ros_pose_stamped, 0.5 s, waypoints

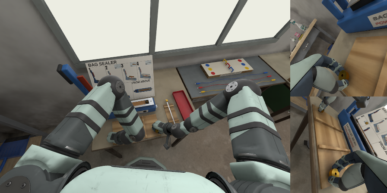R 347 -54 24, -1 1 -100, 58 81 0, 17, tips 12 23 104, 20 52 105, 5 54 106, -8 37 46. L 282 191 23, 0 0 -100, -13 -99 0, 17, tips 11 -24 104, 19 -55 105, 6 -53 105, -9 -36 47. Base. Head 4 57. Camera 125 4 757, 54 4 -84, 7 -100 0
right_pose: {position: {x: 0.3473, y: -0.0541, z: 0.0236}, orientation: {x: -0.306, y: -0.952, z: -0.003, w: 0.004}}
right_gripper: {position: 0.0171}
right_thumb: {thumb_x: 0.0123, thumb_y: 0.0234, thumb_z: 0.1040}
right_index: {index_x: 0.0200, index_y: 0.0519, index_z: 0.1053}
right_middle: {middle_x: 0.0054, middle_y: 0.0544, middle_z: 0.1055}
right_ring: {ring_x: -0.0083, ring_y: 0.0365, ring_z: 0.0464}
left_pose: {position: {x: 0.2824, y: 0.1912, z: 0.0228}, orientation: {x: -0.998, y: 0.066, z: 0.002, w: 0.001}}
left_gripper: {position: 0.0171}
left_thumb: {thumb_x: 0.0114, thumb_y: -0.0243, thumb_z: 0.1042}
left_index: {index_x: 0.0193, index_y: -0.0547, index_z: 0.1050}
left_middle: {middle_x: 0.0056, middle_y: -0.0533, middle_z: 0.1048}
left_ring: {ring_x: -0.0091, ring_y: -0.0361, ring_z: 0.0465}
base: {forward: 0.0000, left: 0.0000, turn_left: 0.000}
head: {pan: 0.069, tilt: 0.994}

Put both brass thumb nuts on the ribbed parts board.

right_pose: {position: {x: 0.3493, y: -0.0540, z: 0.0236}, orientation: {x: -0.306, y: -0.952, z: -0.003, w: 0.004}}
right_gripper: {position: 0.0016}
right_thumb: {thumb_x: 0.0131, thumb_y: 0.0352, thumb_z: 0.1009}
right_index: {index_x: 0.0192, index_y: 0.0469, index_z: 0.1036}
right_middle: {middle_x: 0.0048, middle_y: 0.0459, middle_z: 0.1023}
right_ring: {ring_x: -0.0082, ring_y: 0.0351, ring_z: 0.0476}
left_pose: {position: {x: 0.2843, y: 0.1933, z: 0.0228}, orientation: {x: -0.998, y: 0.064, z: 0.002, w: -0.001}}
left_gripper: {position: 0.0027}
left_thumb: {thumb_x: 0.0127, thumb_y: -0.0401, thumb_z: 0.0993}
left_index: {index_x: 0.0182, index_y: -0.0462, index_z: 0.1023}
left_middle: {middle_x: 0.0047, middle_y: -0.0468, middle_z: 0.1019}
left_ring: {ring_x: -0.0086, ring_y: -0.0357, ring_z: 0.0469}
base: {forward: 0.0006, left: 0.0001, turn_left: -0.001}
